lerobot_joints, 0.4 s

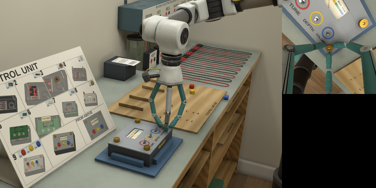R joints 75 8 -92 90 -106 86 -29, 407 132 68, 0 0 -100, 36 -93 0, 24, tips 0 -19 199, 16 9 200, -16 9 199. Torso joints 459. Base. Camera 45 1179 616, 37 -85 -37, -91 -41 5
{"j1.pos": 74.7, "j2.pos": 7.8, "j3.pos": -91.9, "j4.pos": 89.7, "j5.pos": -105.7, "j6.pos": 86.0, "j7.pos": -28.7, "grip.pos": 14, "thumb_x.pos": 0.0, "thumb_y.pos": -18.6, "thumb_z.pos": 199.3, "index_x.pos": 16.0, "index_y.pos": 9.2, "index_z.pos": 199.5, "middle_x.pos": -16.3, "middle_y.pos": 9.0, "middle_z.pos": 199.3, "t1.pos": 458.6, "forward.pos": 0.0, "left.pos": 0.0, "turn_left.pos": 0.0}

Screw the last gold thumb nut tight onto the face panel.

{"j1.pos": 78.0, "j2.pos": 7.5, "j3.pos": -95.9, "j4.pos": 89.4, "j5.pos": -102.3, "j6.pos": 82.4, "j7.pos": -92.2, "grip.pos": 14, "thumb_x.pos": 0.0, "thumb_y.pos": -18.7, "thumb_z.pos": 199.3, "index_x.pos": 15.3, "index_y.pos": 9.8, "index_z.pos": 199.6, "middle_x.pos": -16.4, "middle_y.pos": 9.1, "middle_z.pos": 199.3, "t1.pos": 459.1, "forward.pos": 0.0, "left.pos": 0.0, "turn_left.pos": 0.0}
